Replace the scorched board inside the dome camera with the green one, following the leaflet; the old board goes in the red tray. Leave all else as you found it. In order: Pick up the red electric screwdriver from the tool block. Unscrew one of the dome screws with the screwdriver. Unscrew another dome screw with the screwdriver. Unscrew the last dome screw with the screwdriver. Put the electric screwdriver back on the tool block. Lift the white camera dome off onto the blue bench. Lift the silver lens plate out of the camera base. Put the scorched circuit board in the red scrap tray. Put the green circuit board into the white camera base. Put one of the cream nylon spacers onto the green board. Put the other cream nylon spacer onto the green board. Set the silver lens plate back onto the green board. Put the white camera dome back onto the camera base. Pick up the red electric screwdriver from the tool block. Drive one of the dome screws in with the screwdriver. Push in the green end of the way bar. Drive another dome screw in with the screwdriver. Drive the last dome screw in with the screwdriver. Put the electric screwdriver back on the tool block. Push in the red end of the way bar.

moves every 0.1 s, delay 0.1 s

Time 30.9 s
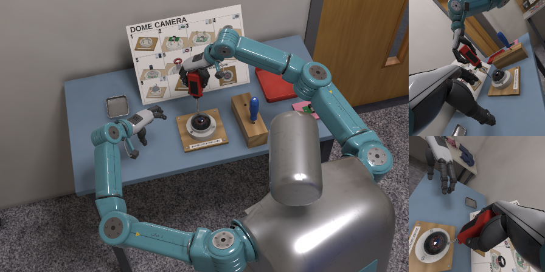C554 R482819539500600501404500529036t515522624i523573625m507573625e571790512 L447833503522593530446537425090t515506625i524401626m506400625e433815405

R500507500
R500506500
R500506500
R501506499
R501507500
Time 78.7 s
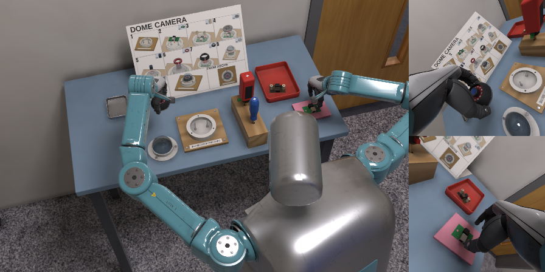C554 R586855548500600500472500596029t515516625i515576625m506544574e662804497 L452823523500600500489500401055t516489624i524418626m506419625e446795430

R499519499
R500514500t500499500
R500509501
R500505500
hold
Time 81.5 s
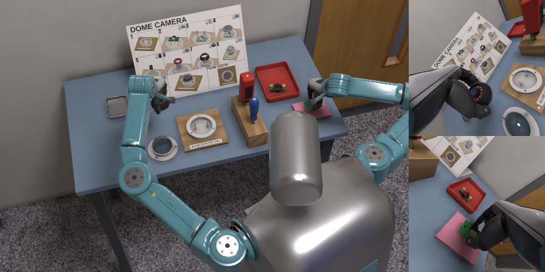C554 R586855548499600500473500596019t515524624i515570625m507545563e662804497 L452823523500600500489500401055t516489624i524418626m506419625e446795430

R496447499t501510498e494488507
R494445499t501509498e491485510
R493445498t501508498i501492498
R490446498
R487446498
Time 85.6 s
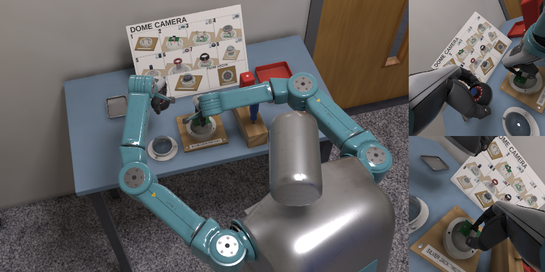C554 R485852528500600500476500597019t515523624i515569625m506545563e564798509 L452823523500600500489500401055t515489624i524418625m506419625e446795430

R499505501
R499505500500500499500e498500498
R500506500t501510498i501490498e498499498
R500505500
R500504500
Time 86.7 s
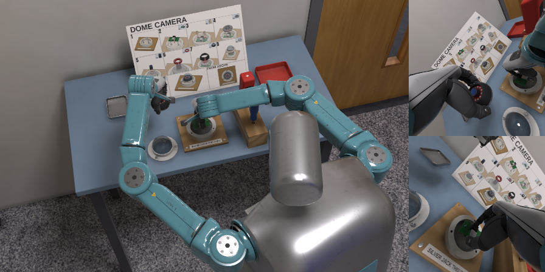C554 R485857528503600499477502597019t515524624i515570625m506545563e562800508 L452823523500600500489500401055t515489624i524418625m506419625e446795430

R500512500
R500510500
R500508500
hold
R500502500
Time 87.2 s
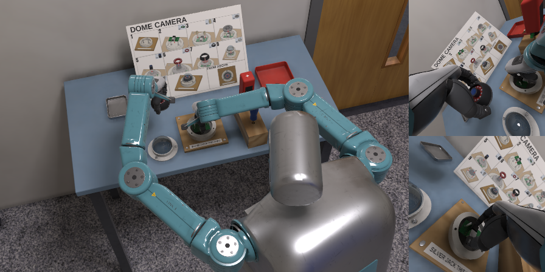C554 R485862528503600499477502597019t515524624i515570625m506545563e562803508 L452823523500600500489500401055t515489624i524418625m506419625e446794430

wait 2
Rt500505499i500495499
Rt501500500i500499500
Rt500499500i500501500
Rt500499500i500502500
Rt500498500i500502500
Rt500497500i500503500
Rt500496500i500504500m500499504
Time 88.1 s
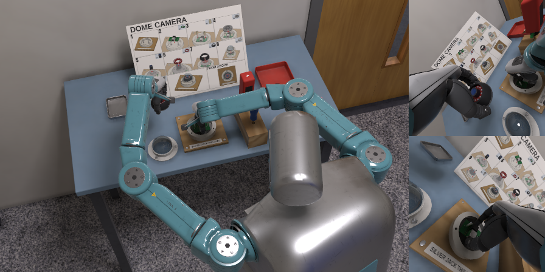C554 R484862528503600499477502597022t515521624i515572625m506545563e562803508 L452823523500600500489500401055t515489624i524418625m506419625e446795430

Rm500498507
Rm500498507
Rm500500506
Rm500501504
Rm500501503
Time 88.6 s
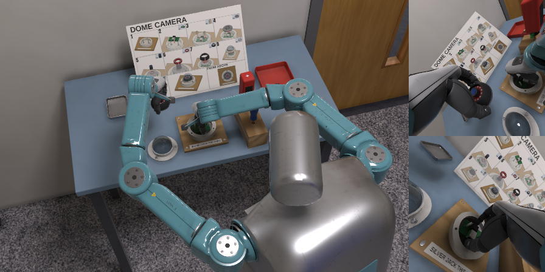C554 R484862528503600499477502597027t515518624i515576625m506543571e562803508 L452823523500600500489500401055t515489624i524418625m506419625e446795430

hold
hold
R500495500t500498500i500502500
R500489500
R500480500
R501473500
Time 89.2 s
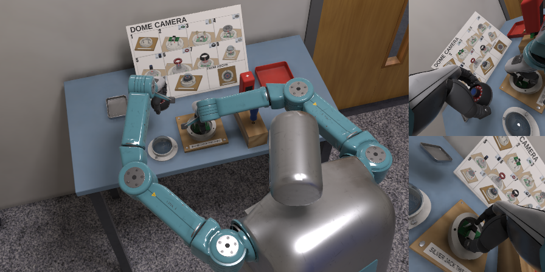C554 R484860528503600499476502597029t515516624i515577625m506544574e562802508 L452823523500600500489500401055t515489624i524418625m506419625e446795430

R505462503500501500500e504478502
R511456507500502500500e509473504
R517451511500502500500
R522451513500502500500
R526453516500502500500
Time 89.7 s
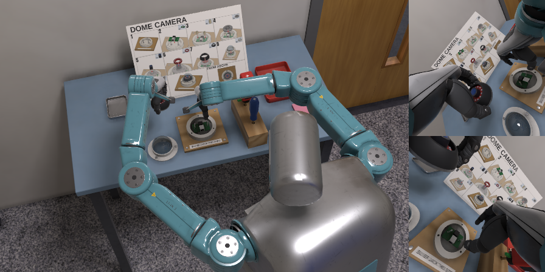C554 R490837531503600499479501598030t515516624i515578625m506544574e569788511 L452823523500600500489500401055t515489624i524418625m506419625e446795430

R529455518500503500500
R531457520500503500500
R533459521500503500500e528480506
R535462523500503500500e528482505
R537465524500503500500e530484504
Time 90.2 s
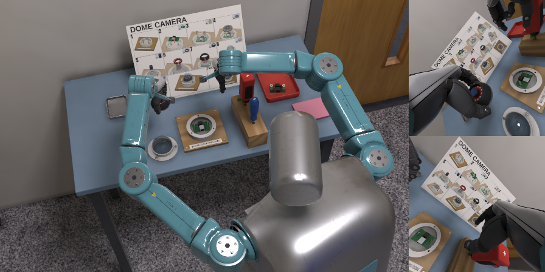C554 R504816540502600499483501599030t515516624i515578625m506544574e580780514 L452823523500600500489500401055t515489624i524418625m506419625e446795430

R539467524500503500500
R541471525500503500500
R543476527500503500500
R545482529500503500500
R546490529500503500500e533499503
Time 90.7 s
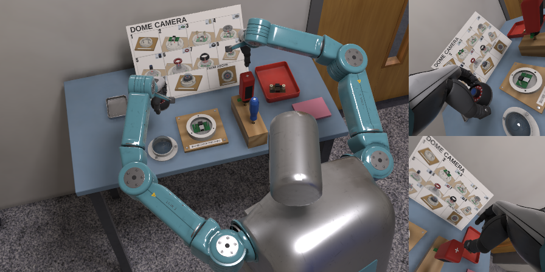C554 R525800553501600499488501599030t515516624i515578625m506544574e597774516 L452823523500600500489500401055t515489624i524418625m506419625e446795430

R546499529500503500500
R544512528501503500500
R541525527501503500500
R535537522500503500500
R528544518500503500500
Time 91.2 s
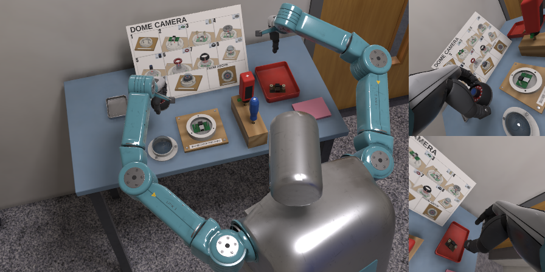C554 R549802568501600500494500600030t515516624i515578625m506544574e615779517 L452823523500600500489500401055t515489624i524418625m506419625e446795430

R521550513500503500500e524522501
R516553510500502500500e520520500
R512553507500502500500
R508553505500502500500
R505549503500502501500
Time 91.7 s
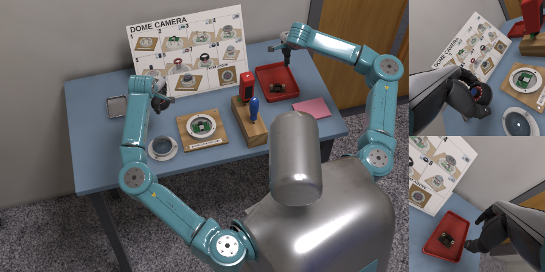C554 R560828574501600500498500600030t515516624i515578625m506544574e626791518 L452823523500600500489500401055t515489624i524418625m506419625e446795430

R503543502500502501500
R502534501
R501525500501501500500
R500517500e500503500
R500512500
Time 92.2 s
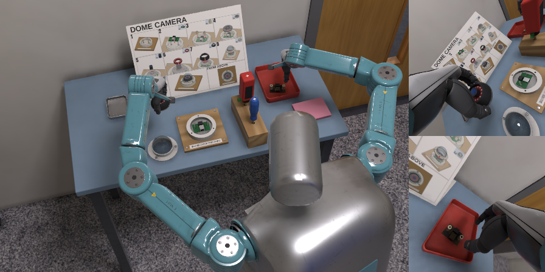C554 R562849575500600500501500600030t515516624i515578625m506544574e628799518 L452823523500600500489500401055t515489624i524418625m506419625e446795430

R500506501
R500504500
R500501500
hold
hold
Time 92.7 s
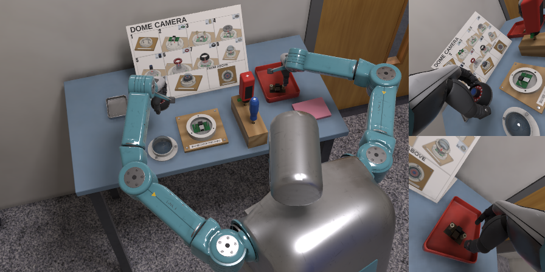C554 R562853575500600500501500600030t515516624i515578625m506544574e628800518 L452823523500600500489500401055t515489624i524418625m506419625e446795430

hold
R500503501t500506500i500494500
R501507501t500512500i500488500
R501515501t500504500i500496500
R501521501t501513497i502488497m500500498
R500522501t500502500i500496500m500500501
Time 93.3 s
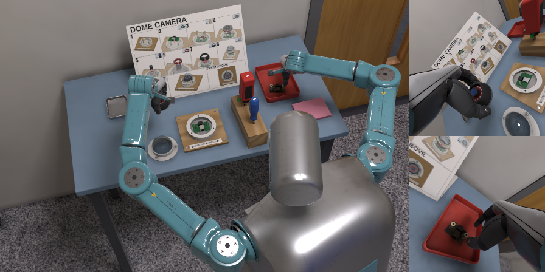C554 R562857576500600500502500600018t515524624i515570625m507544574e628801518 L452823523500600500489500401055t515489624i524418625m506419625e446794430

R500519500t500502500 Lt499485499
R500514499t499497501i499503501
R500509500t500509498i501491497m500500499
R500505500t500500501i500499500m499500500 Lt501484498
Rt500503500i500497500
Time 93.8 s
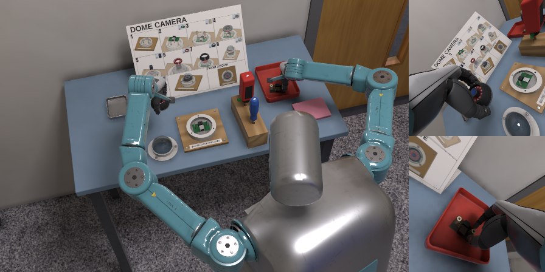C554 R562865576500600500502500600007t515531623i516562624m507543574e628805519 L452823523500600500489500401055t514489625i524418625m506419625e446794430

Rt501507498i501492498m500500497
R500500500t500499500i500502500m500500501
Ri499505501m500500501
Rt499494502i499508502
Rt500497501i500503501
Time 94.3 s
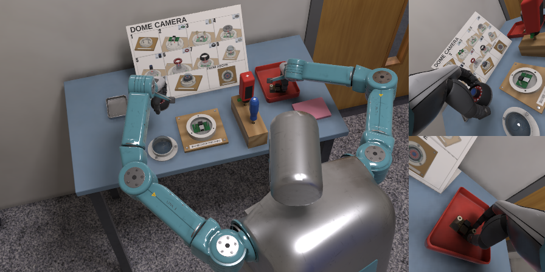C554 R562865576500600500501500600009t515530624i515564625m506543574e628805519 L452823523500600500489500401055t515489624i524418625m506419625e446794430

Rt500499500i500501500
Rt500504500i500497500
Rt500506500i500495500
R501500500i500495500
Rt500505500i500494500
Rt500505500i500494500
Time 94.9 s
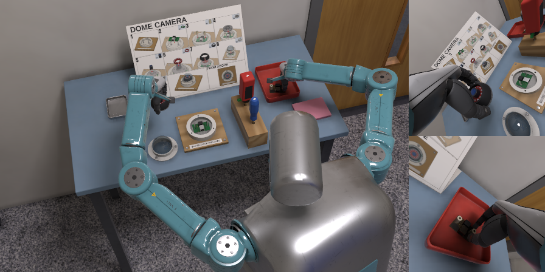C554 R562865576500600500501500600005t515533625i516561626m506543574e628805519 L452823523500600500489500401055t515489624i524418625m506419625e446794430

Rt500505500i501494500
Rt500501499i500498499m500500499
hold
Rm500500498 Lt502485499i499506500
hold
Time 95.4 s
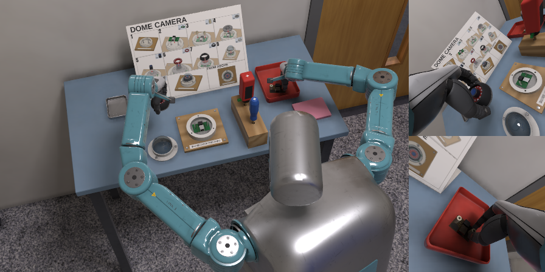C554 R563865576500600500501500600002t515534624i516558626m506544574e628805519 L452823523500600500489500401055t515489624i524418625m506419625e446795430

hold
Lt501484499i499507500
R500499500
R500495500 Lt501483498m500509498
R500490500
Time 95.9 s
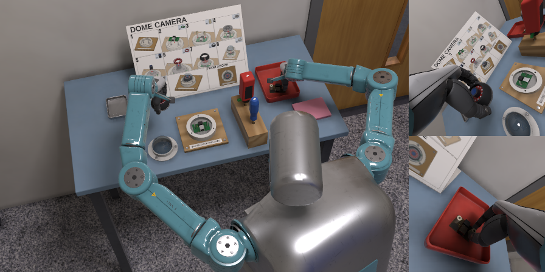C554 R563865576500600500501500600002t515534624i516558626m506544572e628805519 L452823523500600500489500401055t516489625i523418626m506419625e446794430

R500482500 Lt501482497i500508499
R500473500e501487500
R499462499499499500500e500482500 Lt500483498
R497455498
R494450496500498500500
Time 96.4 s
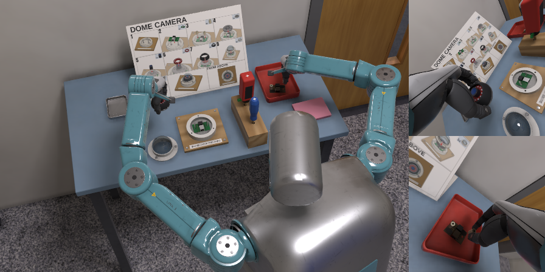C554 R562853576500600500501500600002t515534624i516558626m506544572e628800518 L452823523500600500489500401055t516489624i524418625m506419625e446795430

R490447493500497500500 Lt500485499i499507500
R486447490 Lm500508498
R482449488500498500500e485476500
R478452486500497499500 Lt500484498
R474455483500497499500
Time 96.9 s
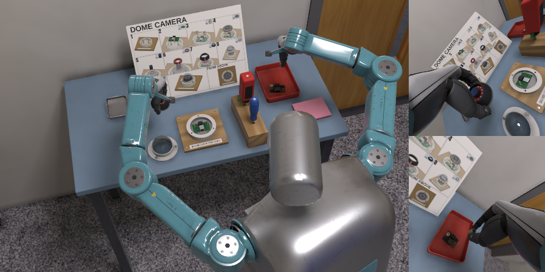C554 R556826572499600500497500600002t515534624i516558626m506544572e624790518 L452823523500600500489500401055t516489625i524418626m506419625e446795430

R469460480500497500500
R465464478500497500500
R461470475500497500500
R459476472500497500500e465480494
R457484471500497500500
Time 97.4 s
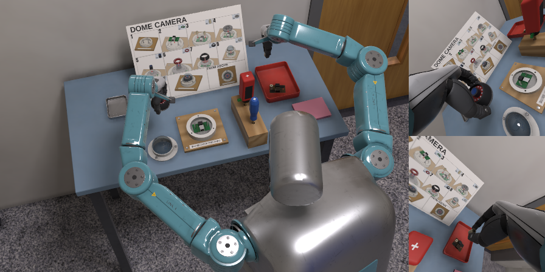C554 R539806561500600500491500600002t515534624i516558626m506544572e609779518 L452823523500600500489500401055t515489624i524418626m506419625e446794430

R455491470500497500500
R454500470500497500500
R455507470500497500500
R457516472500497501500e466502492
R459524473500496501500e467504492
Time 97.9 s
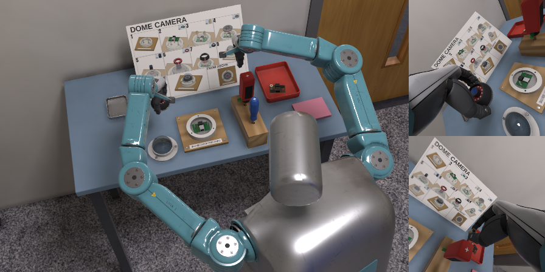C554 R516802546501600500486500599002t515534624i516558626m506544572e589775514 L452823523500600500489500401055t515489624i524418626m506419625e446795430

R463531475
R467537478500497500500
R472543482500497500500
R477547485500497500500
R482548488500497501500
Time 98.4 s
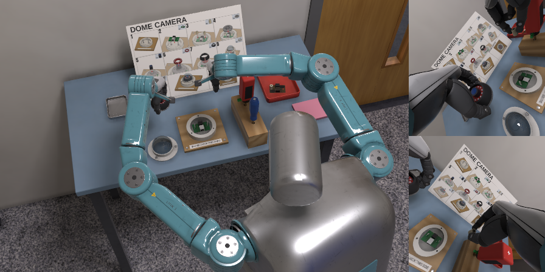C554 R496820534501600500481500598002t515534624i516558626m506544572e574781511 L452823523500600500489500401055t515489624i524418626m506419625e446795430

R487548492e492523501
R493543495500498500500e495519501
R496536497500498500500e496516501
R498528499
R500522500
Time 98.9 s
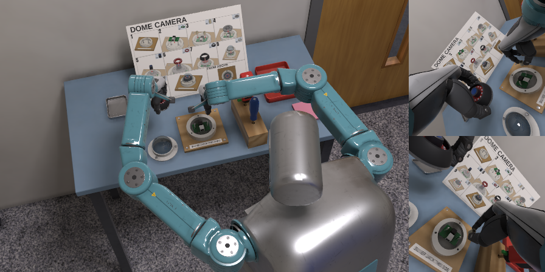C554 R490843530500600500477500597002t515534624i516558626m506544572e569792512 L452823523500600500489500401055t515489624i524418626m506419625e446794430

R501516500
R500512500
R500509500
R500506500
R500505500
